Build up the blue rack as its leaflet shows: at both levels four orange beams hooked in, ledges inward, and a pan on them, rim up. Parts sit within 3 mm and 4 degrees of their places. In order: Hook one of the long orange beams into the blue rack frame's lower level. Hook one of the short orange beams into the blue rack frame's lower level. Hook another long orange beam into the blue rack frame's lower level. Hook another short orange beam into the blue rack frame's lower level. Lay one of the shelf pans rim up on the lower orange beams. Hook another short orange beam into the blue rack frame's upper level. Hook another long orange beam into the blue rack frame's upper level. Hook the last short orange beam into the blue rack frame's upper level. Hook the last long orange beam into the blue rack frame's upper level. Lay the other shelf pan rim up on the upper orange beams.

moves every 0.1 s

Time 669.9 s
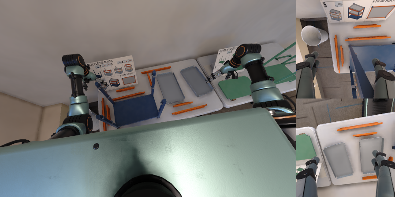C565 R624647352500600499401500485126t500425646i512574647m488574647e619592273 L407652342500600500599500515126t500575645i512426647m488426647e421616266

R499499498t500501500i500499500m500499500 L499499499t500499500i500501500m500501500
R494502494500504500500t500509500i500491500m500491500 L493504500501498499500t500491500i500509500m500509500
R487507489500510499500t500512500i500488500m500488500 L483511502502495498500t500488500i500512500m500512500
R478513481500518499500t500511500i500489500m500489500 L472522500503491497500t500489500i500511500m500511500
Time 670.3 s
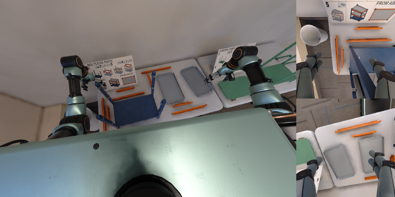C565 R620649349501600499400501496112t500435646i512564647m488564647e619593271 L403656343501600501598498520112t500565646i512436647m488436647e417615266

R470518474500525499500t500508499i500490499m500490499 L464532498504489496500t500492500i500511500m500511500
R466520467500529499500t500507500i500489500m500489500 L463541490505490494500t500493500i500511500m500511500
R465520465499531499500t500506500i500489500m500489500 L467547481507493494500t500494500i500511500m500511500
R466520463499531500500t500506500i500488500m500488500 L476550471507497494500t500494500i500511500m500511500
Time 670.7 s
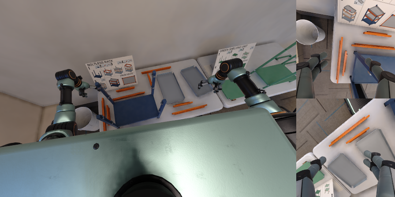C565 R606658336502600498408503539091t500443646i512551647m488551647e621596260 L389675338509599509594488532091t500557646i512449647m488449647e407615257

R467519463499531500500t500507500i500489500m500489500 L486549464507501495500t500493500i500511500m500511500
R469517462499531500500t500508500i500489500m500489500 L497548460507502495500t500493500i500511500m500511500
R469517461499531500500t500508500i500488500m500488500 L505547459506502496500t500492500i500511500m500511500
R469516460499530500500t500509500i500488500m500488500 L511543462505502496500t500492500i500512500m500512500
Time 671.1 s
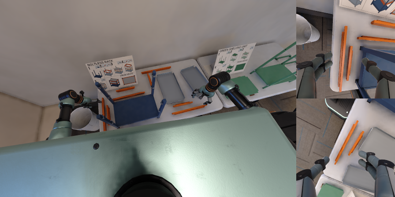C565 R592667320502600496435504576069t500452646i512538647m488538647e619599249 L388696321517597517594479527070t500549646i512461647m488461647e403618240

R468516458499531500500t500509500i500488500m500488500 L516542462504502497500t500491500i500512500m500512500
R470513459499531500500t500509500i500488500m500488500 L515532470504502498500t500491500i500512500m500512500
R471513457499532500500t500510500i500494500m500494500 L513524477503502498500t500491500i500506500m500506500
R473512457499531500500t500512500i500495500m500495500 L508512487t500489500i500506500m500506500
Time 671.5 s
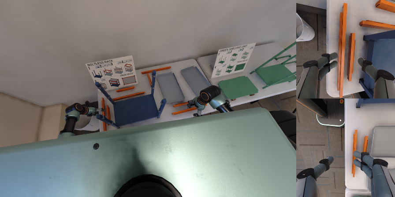C565 R579673302500600495477505597046t500463646i512526647m488526647e613605235 L394709310521595521594474524048t500538646i512473647m488473647e406620230

R473512457499531500500t500512500 L503504494t500488500
R474510457499531500500t500503499i500496499m500496499 Lt500495500i500502500m500502500
R475509456499531500500t500510497i500490497m500490497 Lt500493498i500507498m500507498
R477508456499531501500t500503499i500498499m500498499 Lt500495500i500501500m500501500
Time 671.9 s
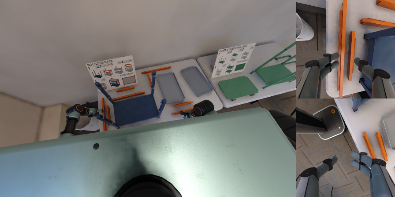C565 R567678283498600494523507597029t500474644i512520645m488520645e601608216 L395709310521595522594474524033t500528645i512478646m488478646e407621229

R479507456499530501500t500510498i500495499m500495499 L500499499t500492498i500505499m500505499
R481506457499529500500t500500501i500505501m500505501 Lt500488497i500507498m500507498
R483504459500528500500i500504501m500504501 Lt500500501i500498500m500498500
R486503466500524501500 Lt500503501
